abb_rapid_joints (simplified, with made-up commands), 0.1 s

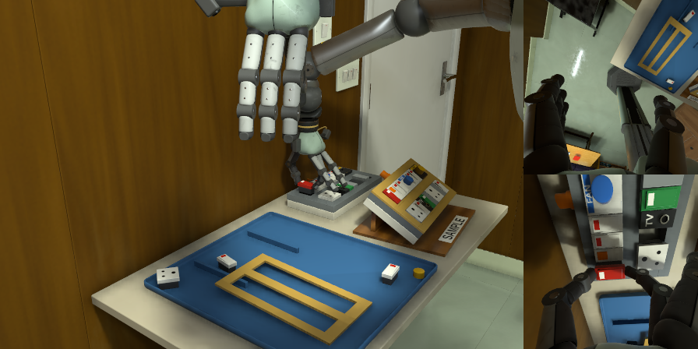R joints 80 56 -108 68 -64 5 -54, 540 -497 73, 0 0 -100, -92 39 0, 39, tips 0 -30 145, 23 102 129, 0 27 146, -23 102 130. L joints -26 136 50 124 -74 40 -110, 418 246 457, 0 0 -100, 0 -100 0, 126, tips 0 76 145, 23 -74 147, 0 -74 147, -23 -74 147. Torso joints 891. Base. Camera 279 813 598, 27 -90 -35, -96 -28 -2
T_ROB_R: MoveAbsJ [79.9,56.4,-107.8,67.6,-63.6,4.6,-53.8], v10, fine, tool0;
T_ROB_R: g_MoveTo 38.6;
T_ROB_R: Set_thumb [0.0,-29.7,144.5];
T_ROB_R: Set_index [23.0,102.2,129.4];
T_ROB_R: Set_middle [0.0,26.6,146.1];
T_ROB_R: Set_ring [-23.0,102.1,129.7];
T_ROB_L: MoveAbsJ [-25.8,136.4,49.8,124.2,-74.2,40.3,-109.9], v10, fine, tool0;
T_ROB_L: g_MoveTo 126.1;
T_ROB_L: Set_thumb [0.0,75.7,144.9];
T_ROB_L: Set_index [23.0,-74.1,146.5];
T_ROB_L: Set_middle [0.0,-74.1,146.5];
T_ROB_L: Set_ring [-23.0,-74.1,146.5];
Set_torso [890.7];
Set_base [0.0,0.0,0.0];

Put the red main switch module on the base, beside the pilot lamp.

T_ROB_R: MoveAbsJ [79.2,56.0,-107.9,66.9,-63.0,4.7,-54.0], v40, fine, tool0;
T_ROB_R: g_MoveTo 23.9;
T_ROB_R: Set_thumb [0.0,-10.8,138.7];
T_ROB_R: Set_index [23.0,102.1,129.5];
T_ROB_R: Set_middle [0.0,-1.9,135.3];
T_ROB_R: Set_ring [-23.0,104.0,127.8];
Set_base [-0.1,0.1,0.0];
